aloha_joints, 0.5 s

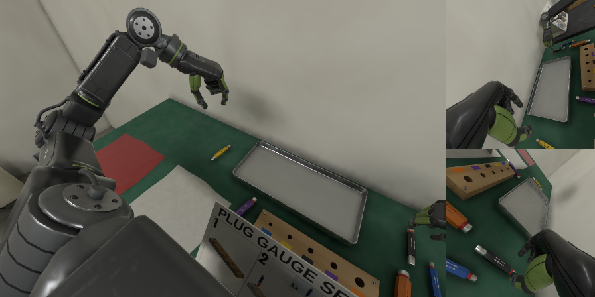R joints 65 45 -66 60 109 -75 -90, 559 -284 63, 15 1 -99, -5 100 0, 20, tips 15 22 124, 15 71 125, 6 43 75, -10 40 66, -22 39 60. L joints 39 71 -5 108 104 -84 -21, 422 332 303, 11 -13 -98, -63 75 -17, 22, tips 15 -21 124, 15 -73 125, 6 -44 74, -10 -40 66, -22 -39 60. Torso joints 462. Base. Camera 87 49 582, 55 41 -73, 60 -80 0
[0.673, 1.247, -0.089, 1.878, 1.820, -1.460, -0.372, 0.23, 0.015, -0.021, 0.124, 0.015, -0.073, 0.125, 0.006, -0.044, 0.074, -0.010, -0.040, 0.066, -0.022, -0.039, 0.060, 1.143, 0.791, -1.146, 1.055, 1.900, -1.315, -1.562, 0.21, 0.015, 0.022, 0.124, 0.015, 0.071, 0.125, 0.006, 0.043, 0.075, -0.010, 0.040, 0.066, -0.022, 0.039, 0.060, 0.462, 0.000, 0.000, 0.000]

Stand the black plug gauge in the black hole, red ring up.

[0.671, 1.247, -0.088, 1.879, 1.821, -1.459, -0.372, 0.23, 0.014, -0.021, 0.124, 0.015, -0.073, 0.125, 0.006, -0.044, 0.075, -0.010, -0.041, 0.066, -0.021, -0.039, 0.060, 1.076, 0.745, -1.149, 0.970, 1.896, -1.263, -1.649, 0.21, 0.015, 0.022, 0.124, 0.016, 0.071, 0.125, 0.006, 0.043, 0.075, -0.010, 0.040, 0.066, -0.021, 0.039, 0.060, 0.463, 0.000, 0.000, 0.000]
